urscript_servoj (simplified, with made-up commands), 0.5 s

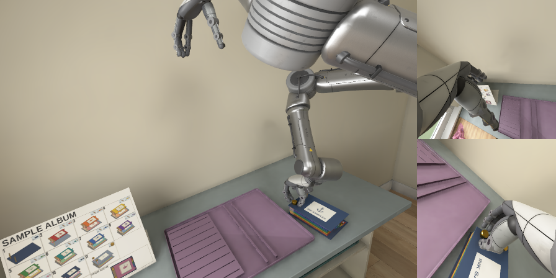R joints 90 26 -117 112 -132 81 -30, 491 -111 64, 3 -2 -100, 87 -49 4, 27, tips 15 29 134, 26 72 136, 7 72 135, -11 43 71. L joints 113 43 -58 79 80 -101 59, 691 75 706, 0 0 -100, -100 0 0, 104, tips 9 10 133, 25 -112 135, 6 -113 135, -11 -113 131. Torso joints 809. Base. Camera 379 609 690, 51 -77 -38, -86 -48 -18
right: servoj([1.5664, 0.4590, -2.0458, 1.9480, -2.3103, 1.4099, -0.5320])
right: rq_move(188)
right: set_thumb([0.015, 0.029, 0.134])
right: set_index([0.026, 0.072, 0.136])
right: set_middle([0.007, 0.072, 0.135])
right: set_ring([-0.011, 0.043, 0.071])
left: servoj([1.9739, 0.7506, -1.0168, 1.3831, 1.3999, -1.7627, 1.0323])
left: rq_move(0)
left: set_thumb([0.009, 0.010, 0.133])
left: set_index([0.025, -0.112, 0.135])
left: set_middle([0.006, -0.113, 0.135])
left: set_ring([-0.011, -0.113, 0.131])
set_torso([0.809])
set_base([0.000, 0.000, 0.0000])

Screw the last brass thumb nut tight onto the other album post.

right: servoj([1.6552, 0.5301, -2.2122, 2.1069, -2.7178, 1.1212, -0.7606])
right: set_ring([-0.011, 0.043, 0.072])
left: servoj([1.9746, 0.7502, -1.0169, 1.3809, 1.3997, -1.7626, 1.0308])
set_base([0.000, 0.000, -0.0003])
